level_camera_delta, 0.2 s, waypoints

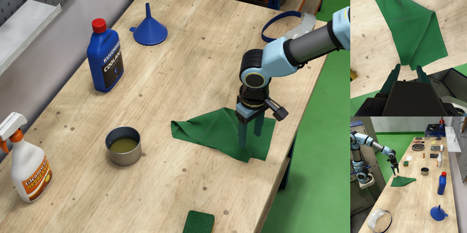R 145 1090 872, 0 100 -1, 77 0 64, 45. Camera 1164, -3 75 66, 100 4 0

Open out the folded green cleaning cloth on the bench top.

R496521493500500500507
